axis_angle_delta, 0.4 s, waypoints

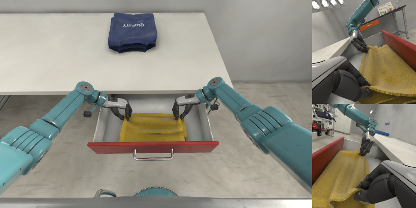R 482 -104 728, -40 26 -88, 33 94 13, 0, tips 16 37 126, 22 50 126, 5 49 126. L 476 140 728, -27 -27 -93, -33 93 -17, 0, tips 14 -37 125, 18 -50 125, 4 -50 126. Base. Head 0 56. Camera 138 0 1353, 56 0 -83, 0 -100 0

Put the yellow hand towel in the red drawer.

right position: 0.2 0.0 -0.2; rotation: 0.71 -0.71 -0.02 0.7; gripper: 0.0; thumb: 0.1 2.3 -0.8; index: -0.2 -1.0 -0.4; middle: 0.0 -0.7 -0.4
left position: 0.2 0.0 -0.2; rotation: -0.02 -1.00 -0.02 0.6; gripper: 0.0; thumb: 0.3 -2.1 -0.7; index: 0.1 1.3 -0.5; middle: 0.1 0.7 -0.4
base: 0.0 0.0 0.0
head: 0.0 -0.2
